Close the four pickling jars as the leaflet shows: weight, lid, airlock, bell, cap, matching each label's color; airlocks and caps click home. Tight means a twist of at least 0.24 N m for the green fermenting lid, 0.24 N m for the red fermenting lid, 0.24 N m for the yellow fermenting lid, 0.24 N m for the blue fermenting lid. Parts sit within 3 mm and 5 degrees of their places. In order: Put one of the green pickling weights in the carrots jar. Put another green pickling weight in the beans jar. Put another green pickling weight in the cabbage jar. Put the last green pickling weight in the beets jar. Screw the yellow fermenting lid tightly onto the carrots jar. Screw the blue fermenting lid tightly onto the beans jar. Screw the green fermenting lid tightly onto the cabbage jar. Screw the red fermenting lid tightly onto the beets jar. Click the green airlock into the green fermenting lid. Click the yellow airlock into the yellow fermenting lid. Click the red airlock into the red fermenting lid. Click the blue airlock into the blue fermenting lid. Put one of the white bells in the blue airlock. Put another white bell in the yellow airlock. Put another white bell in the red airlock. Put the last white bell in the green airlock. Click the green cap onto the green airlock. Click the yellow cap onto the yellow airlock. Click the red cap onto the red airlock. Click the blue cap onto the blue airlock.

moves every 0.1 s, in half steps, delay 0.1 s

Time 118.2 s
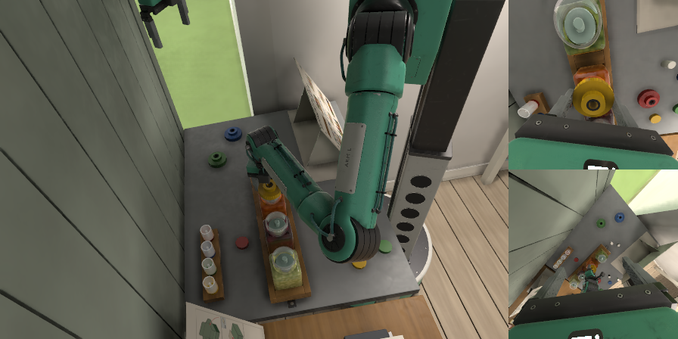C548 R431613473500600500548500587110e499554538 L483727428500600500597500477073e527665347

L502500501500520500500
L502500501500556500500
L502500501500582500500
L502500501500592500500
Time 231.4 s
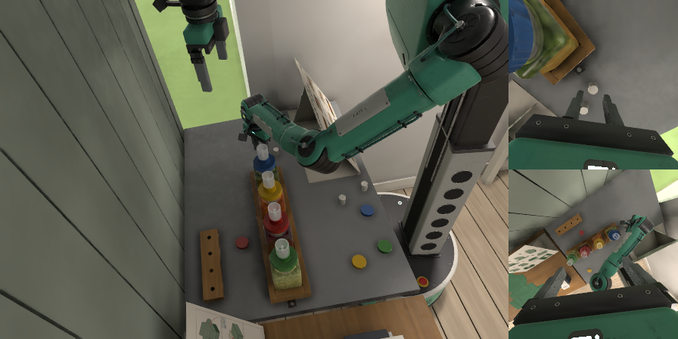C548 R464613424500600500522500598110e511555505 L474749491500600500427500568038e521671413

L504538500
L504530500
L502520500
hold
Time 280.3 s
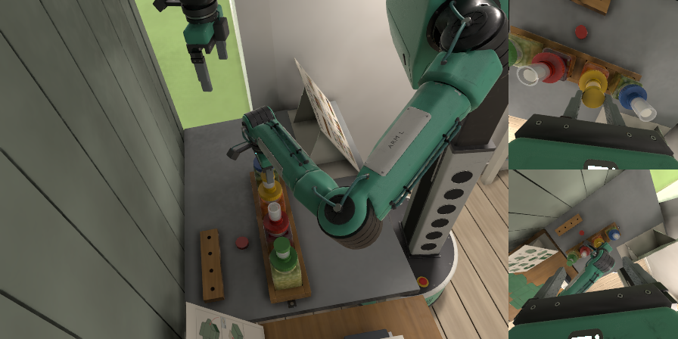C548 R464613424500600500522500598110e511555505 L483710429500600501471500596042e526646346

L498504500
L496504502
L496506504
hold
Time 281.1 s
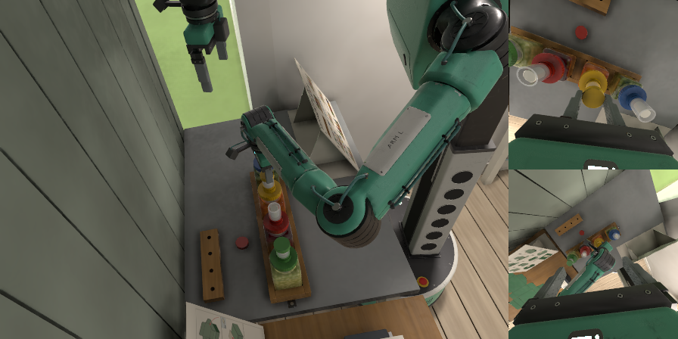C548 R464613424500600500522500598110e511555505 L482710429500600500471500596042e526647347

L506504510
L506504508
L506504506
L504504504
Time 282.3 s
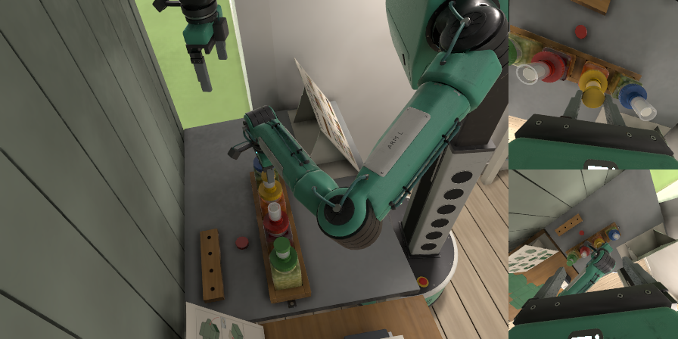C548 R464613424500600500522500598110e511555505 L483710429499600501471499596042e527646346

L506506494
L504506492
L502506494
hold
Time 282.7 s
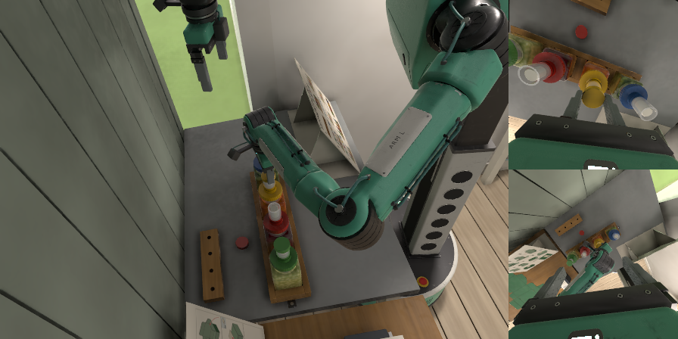C548 R464613424500600500522500598110e511555505 L483710428500600501471499596042e527646345

L500506498
L496506500
L496506500
L496506498
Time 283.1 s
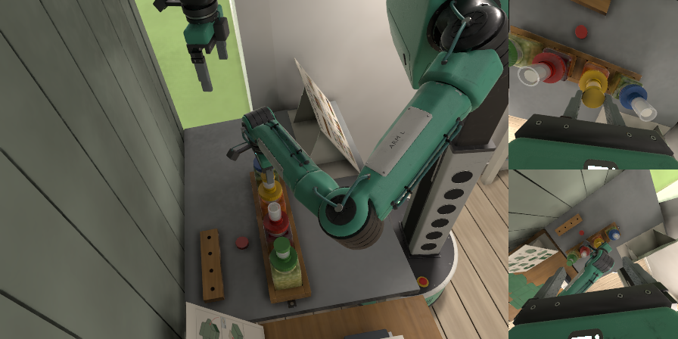C548 R464613424500600500522500598110e511555505 L482710428500600501471499596042e527646346

L496506498
L496504498
hold
L498506498
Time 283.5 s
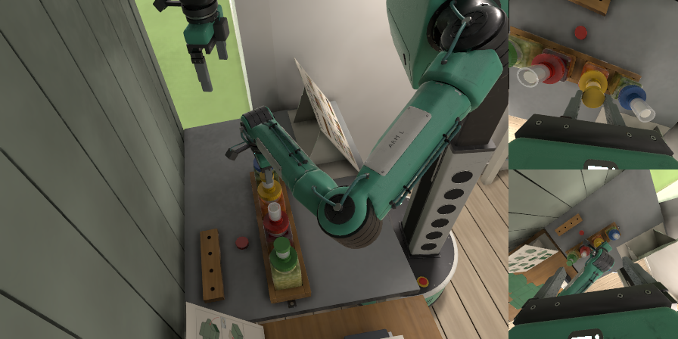C548 R464613424500600500522500598110e511555505 L482710428500600501471499596042e526646346

L500506500
L500506502
L502504502
hold
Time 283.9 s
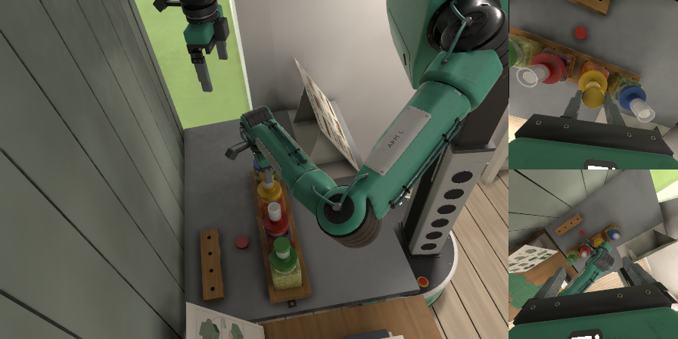C548 R464613424500600500522500598110e511555505 L482710429500600500471500596042e526646347

L500504504
L502504508
hold
L502504508
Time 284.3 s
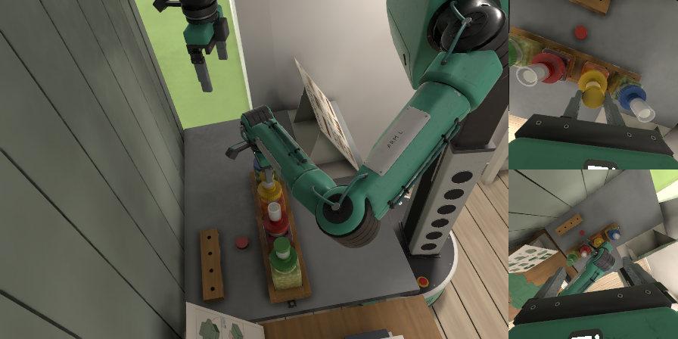C548 R464613424500600500522500598110e511555505 L482710429500600500471500596042e526647347

L504504508
L504504508
R502498504 L504504508
hold
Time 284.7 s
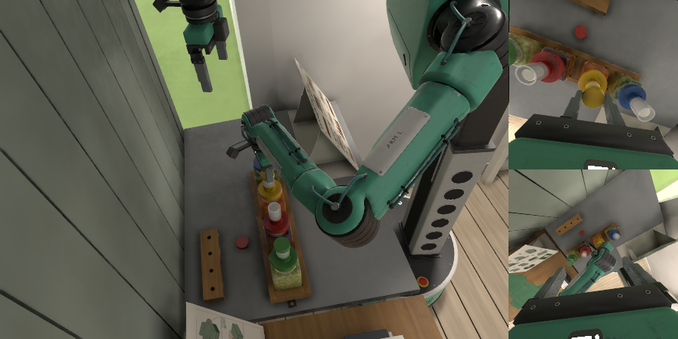C548 R464613424500600500522500598110e511555505 L482710430500600500471500596042e525647348

L506504506
L506504504
L506504504
L508504504
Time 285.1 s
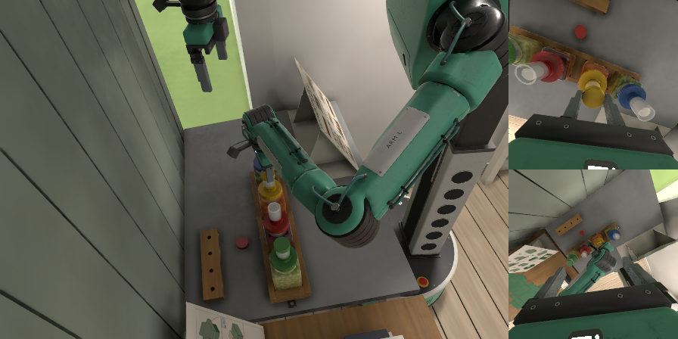C548 R464613424500600500522500598110e511555505 L483710430500600500471500596042e526647347

L510504502
L512504502
L510504502
L510506502
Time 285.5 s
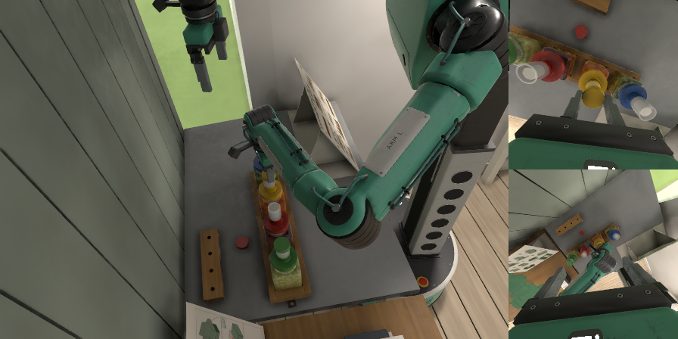C548 R464613424500600500522500598110e511555505 L483710429499600500471500596042e526647347

L508506502
hold
L506504498
hold
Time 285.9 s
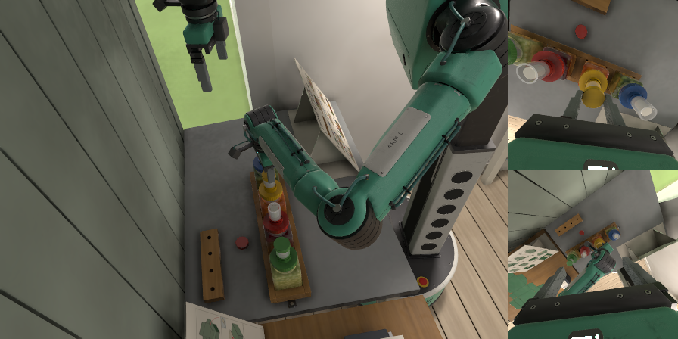C548 R464613424500600500522500598110e511555505 L483710429499600500471500596042e527647346

L506506496
L504506496
L506506494
L506506494
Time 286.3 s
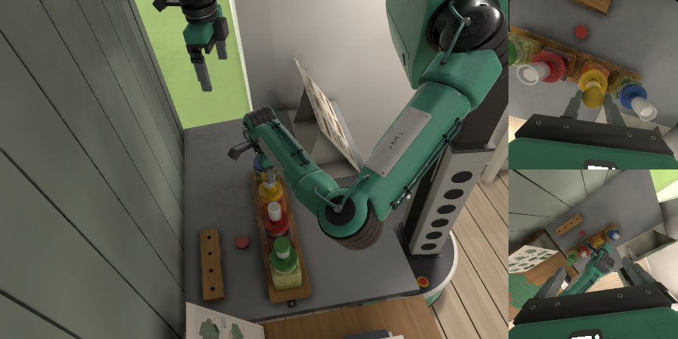C548 R464613424500600500522500598110e511555505 L483710428499600501471499596042e527646346

L504506494
hold
L504506498
L500506500
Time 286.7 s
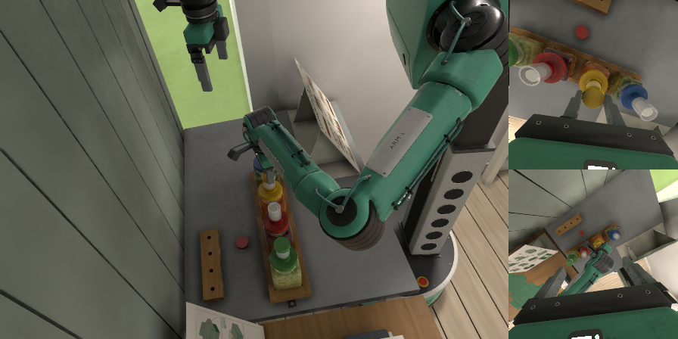C548 R464613424500600500522500598110e511555505 L483710428499600501471499596042e527646345

L498506500
L498506498
L496506496
L496506498
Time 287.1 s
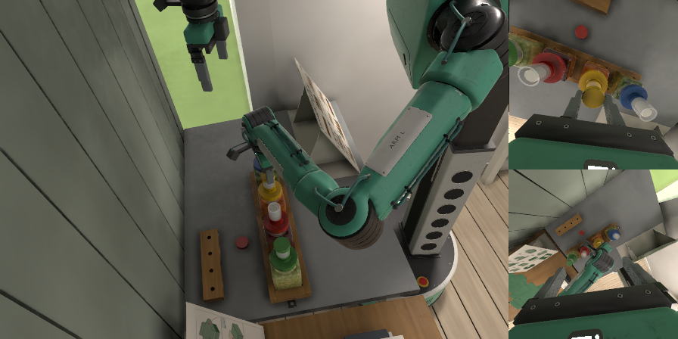C548 R464613424500600500522500598110e511555505 L483710428500600501471499596042e527646346

L496506498
L496506498
L496504500
hold
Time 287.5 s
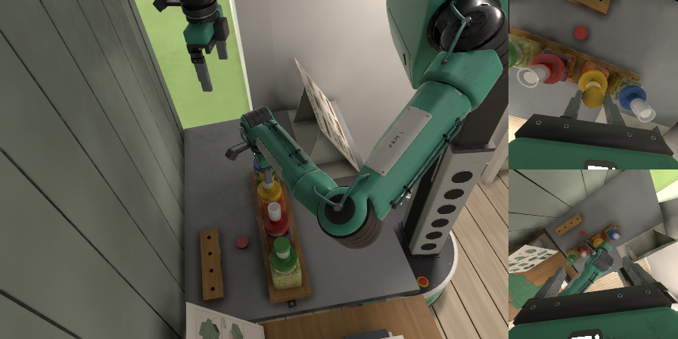C548 R464613424500600500522500598110e511555505 L482710428500600501471499596042e526646347

L502506500
hold
L500504502
L500504504
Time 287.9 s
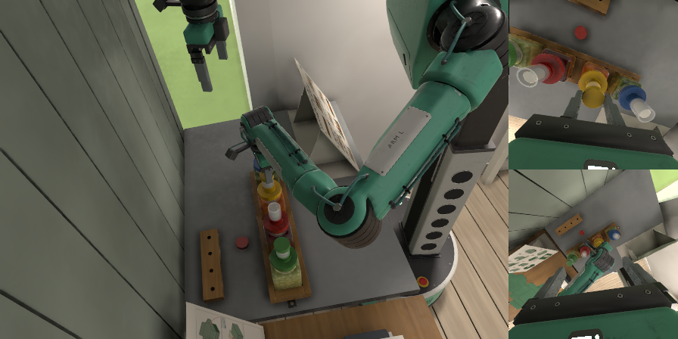C548 R464613424500600500522500598110e511555505 L482710429500600500471500596042e526646347

L502504504
L502504506
L502504508
L502504510
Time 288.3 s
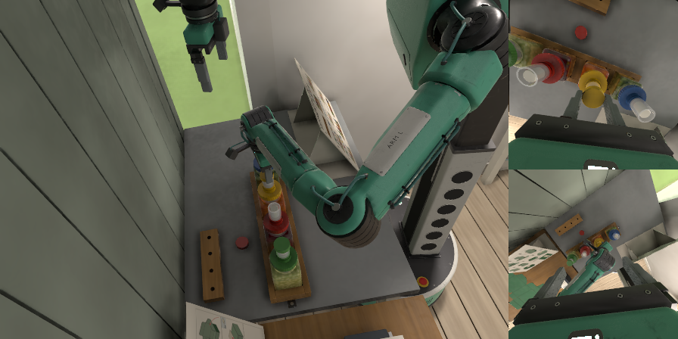C548 R464613424500600500522500598110e511555505 L482710429500600500471500596042e526647347

L504504508
hold
L504504506
L504504504
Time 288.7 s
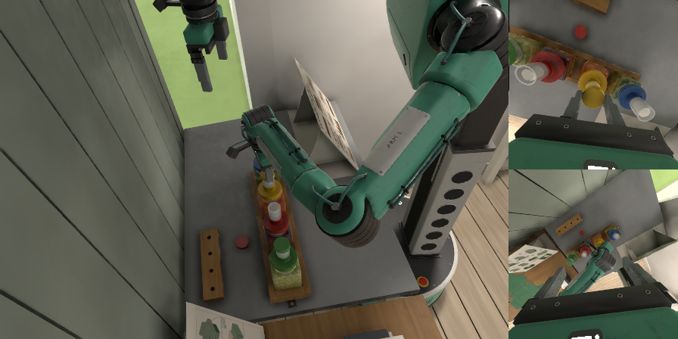C548 R464613424500600500522500598110e511555505 L482710430500600500471500596042e526647348

L504504502
L504504500
L506504502
hold
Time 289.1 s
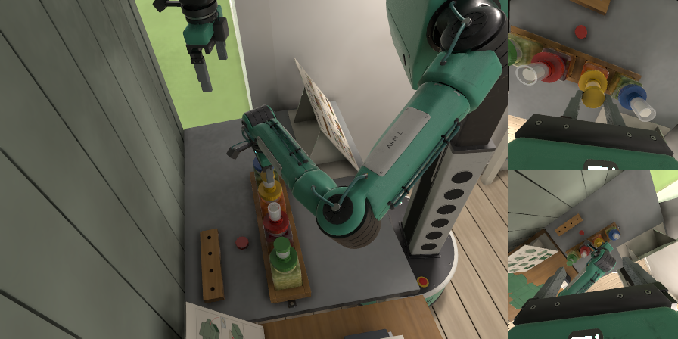C548 R464613424500600500522500598110e511555505 L483710429500600500471500596042e526647347

L504504504
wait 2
L504506502
hold
L504504502
hold
L504504500
L502506500500502500500
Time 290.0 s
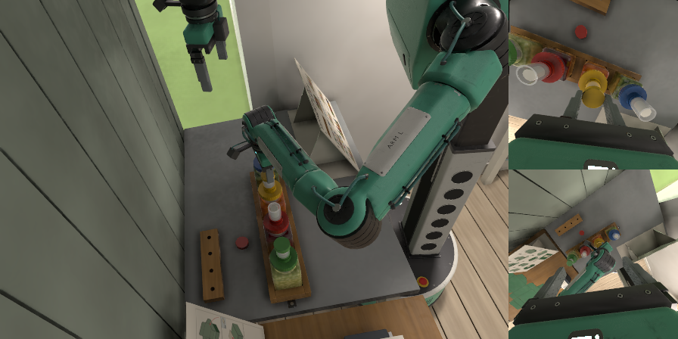C548 R464613424500600500522500598110e511555505 L483710429500600500471500596042e526647347

L502506500500504500500
L504504500500500500500
hold
hold
